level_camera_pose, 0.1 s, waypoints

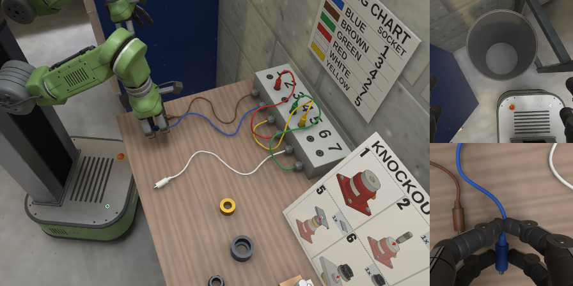R -128 725 538, 16 99 4, 20 0 -98, 0, tips 19 -3 147, 18 8 147, -18 12 146, -18 -12 145. L -228 769 930, 34 94 -4, -14 1 -99, 126, tips 18 74 147, 18 -74 147, -18 -74 147, -18 74 147. Camera 777, 2 83 56, 100 -2 0
R468681384516599504520500402000t500500500i500500500m500500500r500500500 L443692483534594496486501401126t500500500i500500500m500500500r500500500

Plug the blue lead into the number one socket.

R476673390535593508524500403000t500526484i500464476m500467480r500532481
